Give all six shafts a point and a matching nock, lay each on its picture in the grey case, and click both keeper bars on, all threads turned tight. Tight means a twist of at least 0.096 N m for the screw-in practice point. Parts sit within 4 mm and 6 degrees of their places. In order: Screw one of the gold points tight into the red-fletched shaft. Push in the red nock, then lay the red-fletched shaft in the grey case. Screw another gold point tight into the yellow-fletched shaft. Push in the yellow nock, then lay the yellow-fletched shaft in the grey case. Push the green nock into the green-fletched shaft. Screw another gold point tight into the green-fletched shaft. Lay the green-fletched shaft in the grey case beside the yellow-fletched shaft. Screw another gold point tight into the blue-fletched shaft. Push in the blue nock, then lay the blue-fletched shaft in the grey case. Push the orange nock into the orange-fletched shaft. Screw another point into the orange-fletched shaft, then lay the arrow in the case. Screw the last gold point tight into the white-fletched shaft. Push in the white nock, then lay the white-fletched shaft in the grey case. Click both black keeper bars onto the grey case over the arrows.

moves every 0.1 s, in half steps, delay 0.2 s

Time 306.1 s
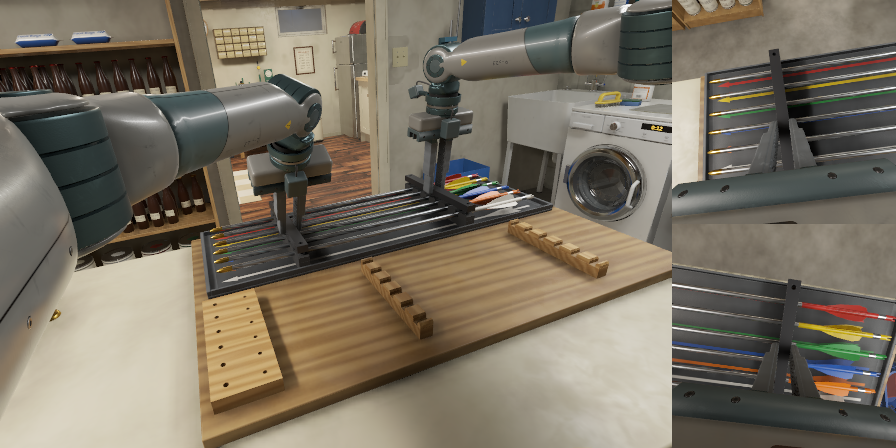C525 R553575456497600509594500534019e606501380 L474574417484588544594500534019e451512308

L501498496
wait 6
R499500496 L499502496
R499508496 L499510496
R499518496 L499520496
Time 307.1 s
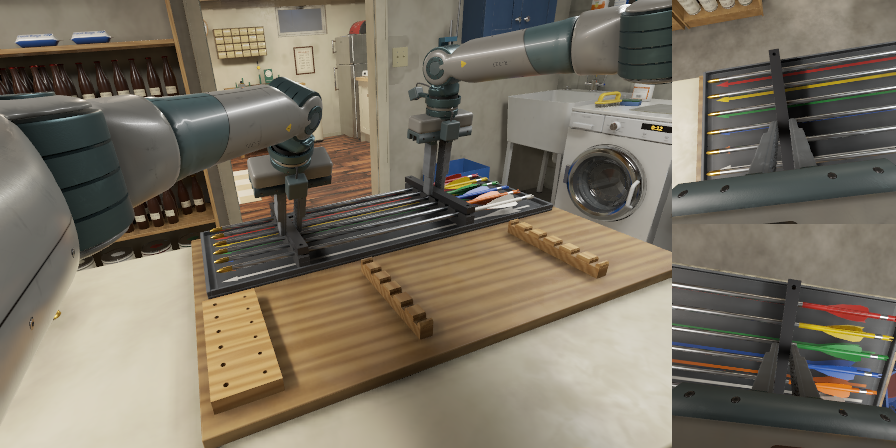C525 R552576456497599509594500535019e606501380 L474575417484588544594500534019e451513308

R499524496 L499526496
R501532496 L499532496
R501536496 L499538498
R499536494
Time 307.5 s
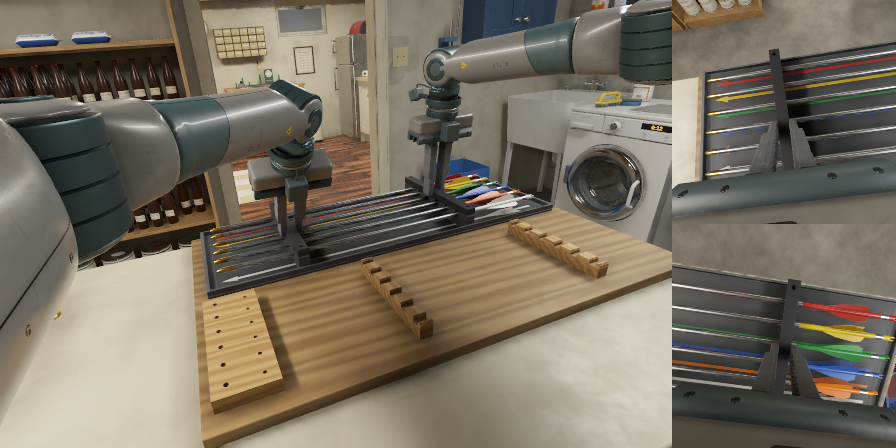C525 R552576456496599510594500534019e605501380 L474576417484588545594500534019e451513308

hold
R499532496 L501532496
R499526496 L501526496
R499514494 L501516496
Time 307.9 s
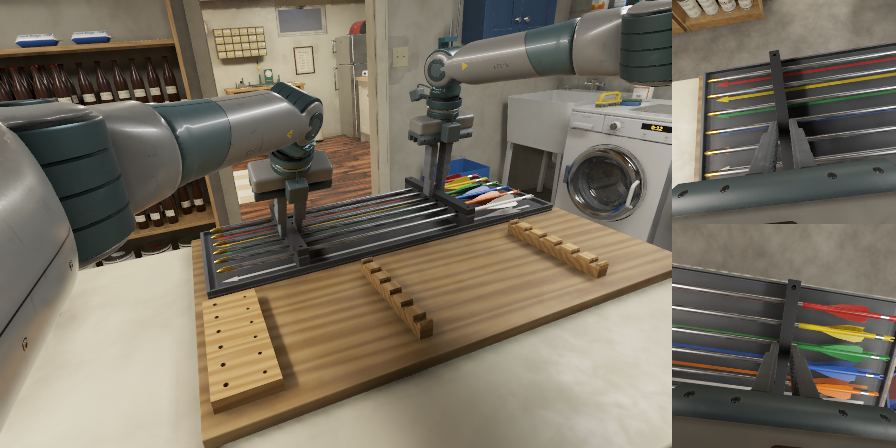C525 R553577456496599511594500534019e605502381 L473576417483587546594500534019e452514308

R499502494 L501504496
R499496494 L501498496
R499494494 L501494496
R499492494
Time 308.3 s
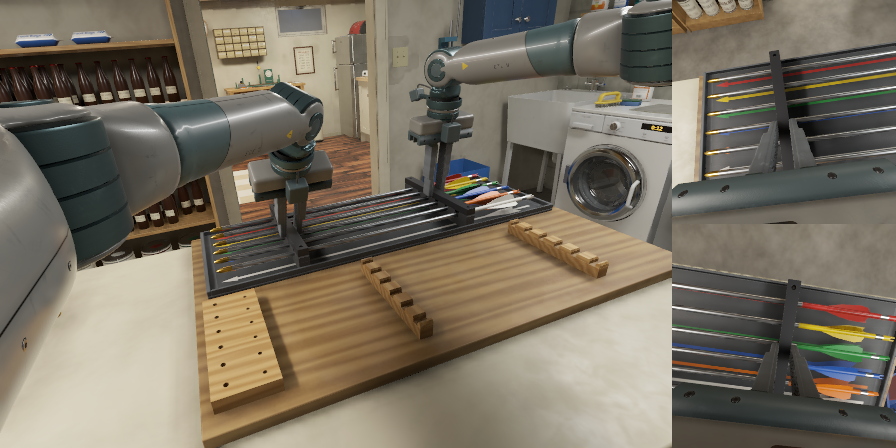C525 R553577456496599511594500534019e605502380 L473576417483587546594500534019e451514308

hold
hold
L499496496500500500500
hold
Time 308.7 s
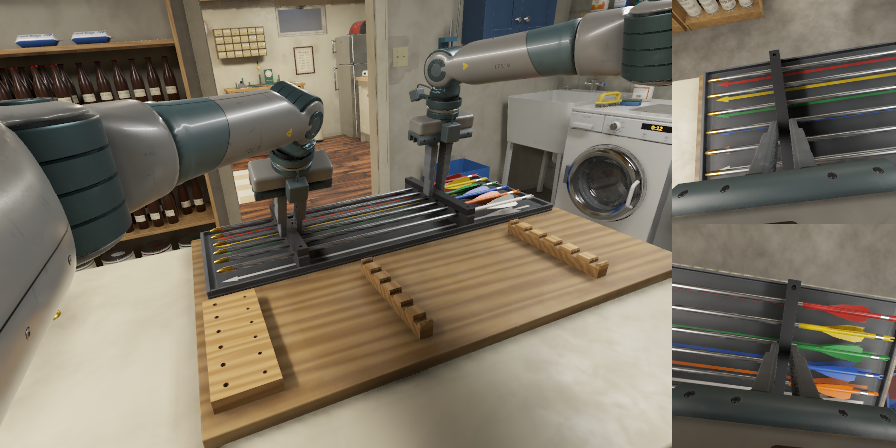C525 R553577456496599511594500534019e607501380 L473576417483587545594500534019e451513308

hold
hold
L499496496
hold
hold
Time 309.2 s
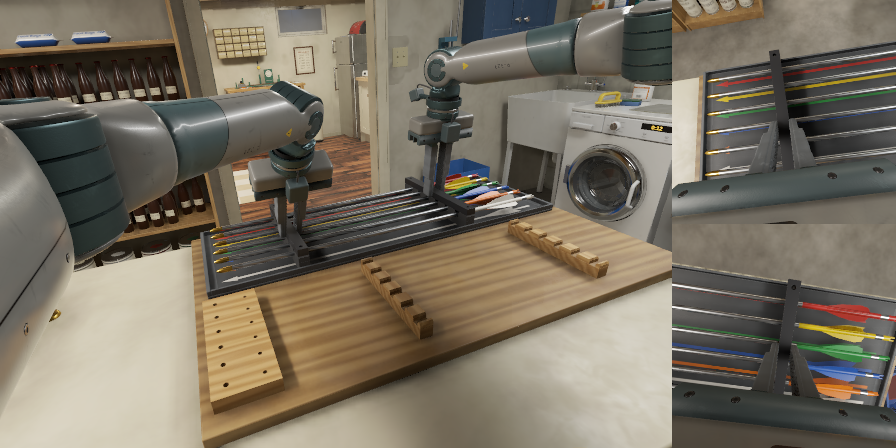C525 R553577456496599510594500534019e607501380 L473576417483587545594500534019e450513308

hold
R499492494498500500515 L499496496500500500515
hold
R499496494 L501496496499500498500
R501502496 L503498497497500497500
hold
R501498496 L499496496
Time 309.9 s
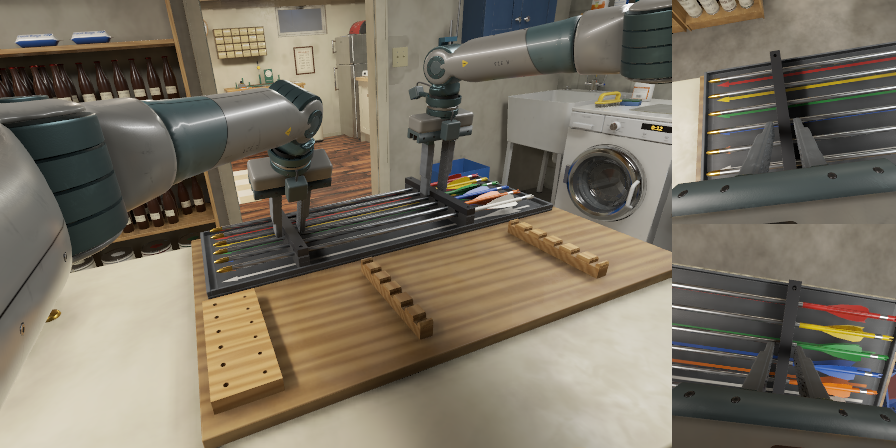C525 R552576456496599510594500535034e606501380 L473575417483588545594500534034e450513308

R501490494 L499490494
R503474486 L501474486
R508454477 L505456479
R514432458 L512432460
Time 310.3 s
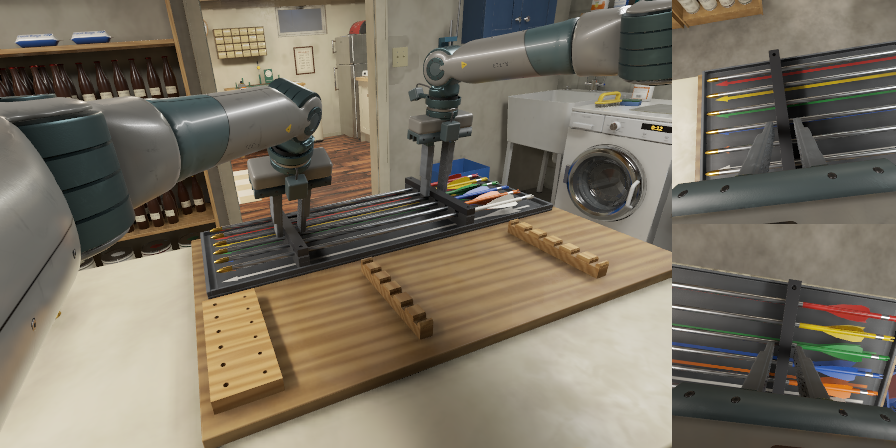C525 R552576456496599509594500535034e606501380 L474575417484588544594500534034e451513308

R522412437 L522414437
R530404413 L532404413
R539406392 L537408392
R543416377 L542418379
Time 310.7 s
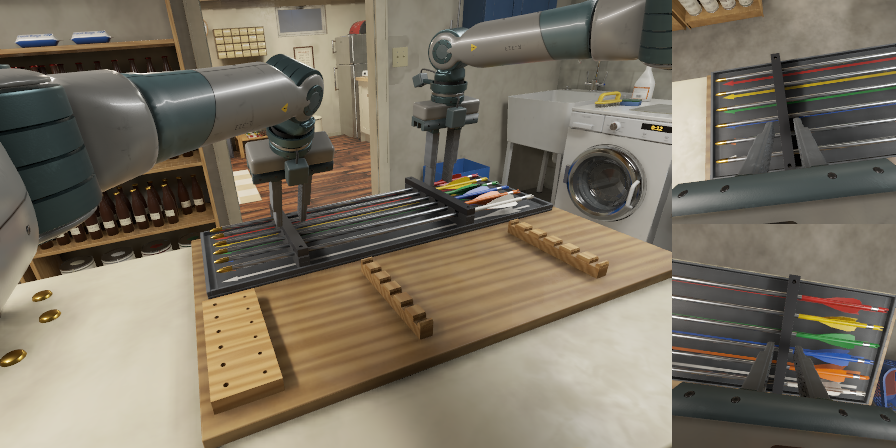C525 R554567451496599510594500534034e613496379 L475566412484588544594500534034e446507306

R546430373 L544430373
R540444386e580480466 L541446384
R533460409e558484473 L531462409
R519474439 L519478439
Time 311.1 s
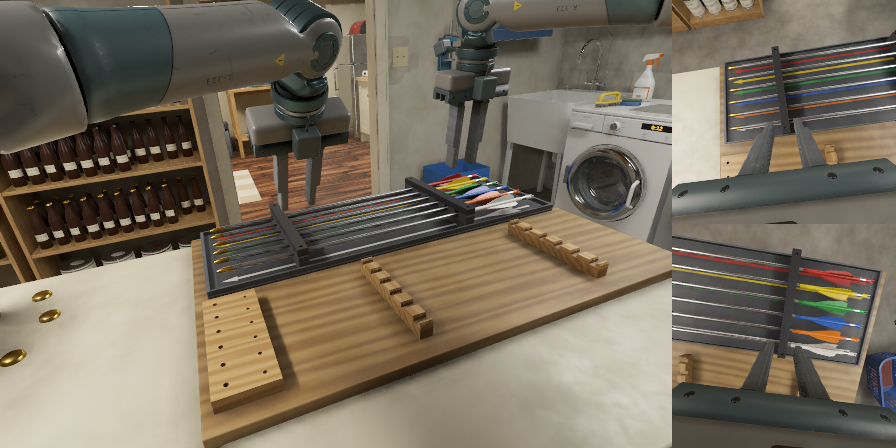C525 R561553432496599511594500534034e631489373 L482552394484588545594500534034e437498300

L508488469
hold
R501498494 L501498494
hold
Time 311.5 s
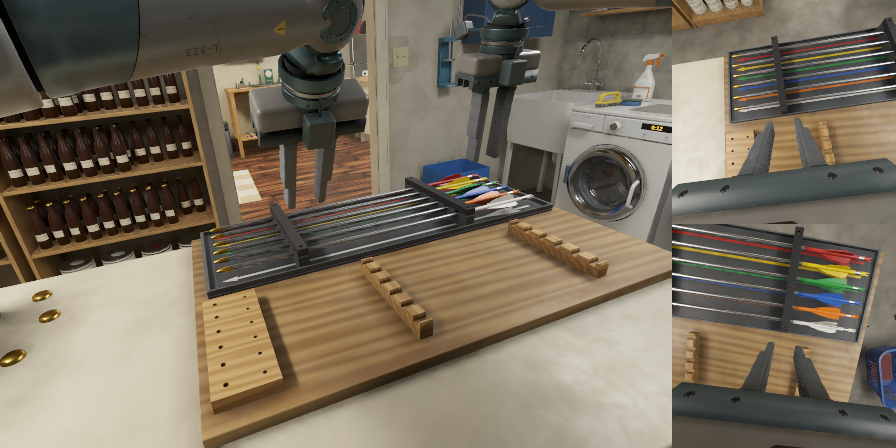C525 R565548421496599510594500534034e640487369 L486547382484588545594500534034e433495296

hold
hold
hold
hold
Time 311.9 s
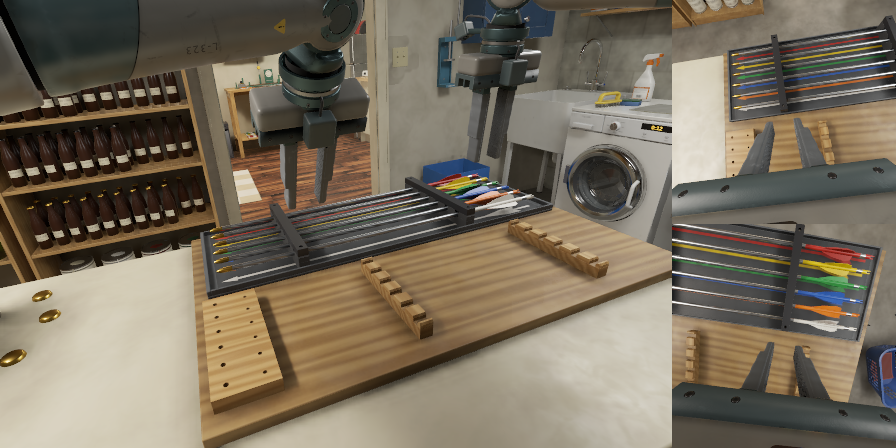C525 R565548421496599509594500534034e640487369 L486547382484588544594500534034e433495297

hold
hold
hold
hold
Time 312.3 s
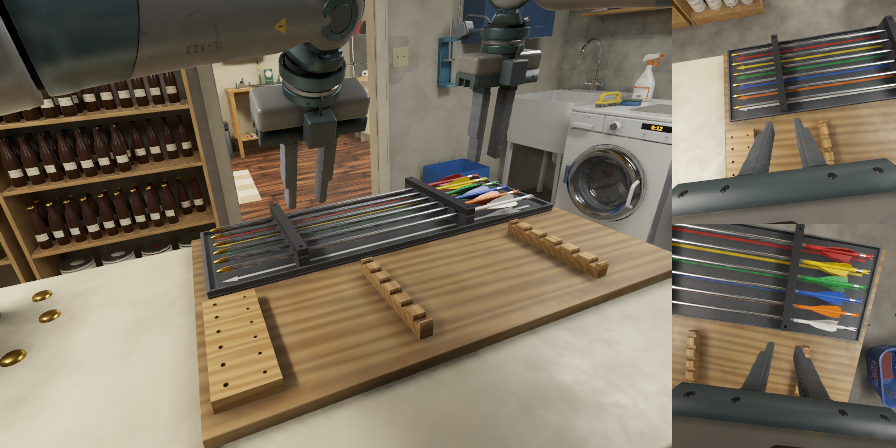C525 R565548421496599509594500534034e640487369 L486547382484588544594500534034e433495297

hold
hold
hold
hold
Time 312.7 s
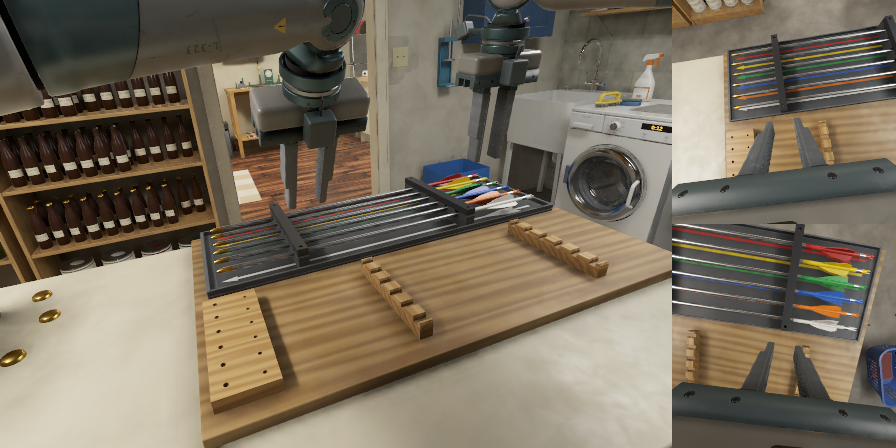C525 R566548421496599509594500534034e640487369 L487547382484588544594500534034e433495297

done
